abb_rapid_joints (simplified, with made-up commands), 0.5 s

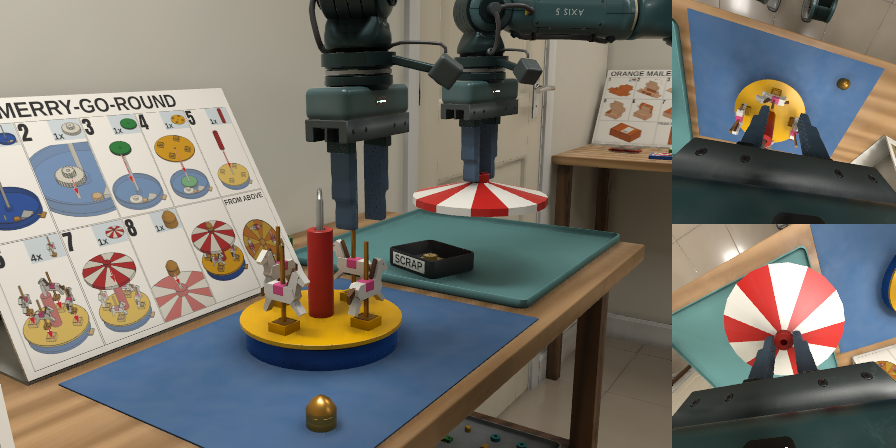R joints 84 55 -84 102 -94 92 -123, 462 -268 151, 0 -2 -100, 17 98 -2, 25. L joints 102 22 -107 99 101 -76 75, 437 52 154, -1 -1 -100, -2 100 -1, 40. Torso joints 398. Base. Camera 56 610 293, 58 -79 -22, -81 -59 -1
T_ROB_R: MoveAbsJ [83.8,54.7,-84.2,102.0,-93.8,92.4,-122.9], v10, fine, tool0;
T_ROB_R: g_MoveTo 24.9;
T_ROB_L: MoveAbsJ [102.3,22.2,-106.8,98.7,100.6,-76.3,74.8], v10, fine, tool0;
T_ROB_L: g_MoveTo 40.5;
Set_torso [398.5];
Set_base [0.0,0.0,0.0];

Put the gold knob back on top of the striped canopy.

T_ROB_R: MoveAbsJ [87.4,38.2,-82.2,100.1,-91.3,96.9,-112.2], v300, fine, tool0;
T_ROB_R: g_MoveTo 0.5;
T_ROB_L: MoveAbsJ [101.9,28.4,-111.3,104.9,97.4,-72.4,92.5], v100, fine, tool0;
T_ROB_L: g_MoveTo 42.4;
Set_torso [400.1];
Set_base [-0.2,-0.2,0.0];
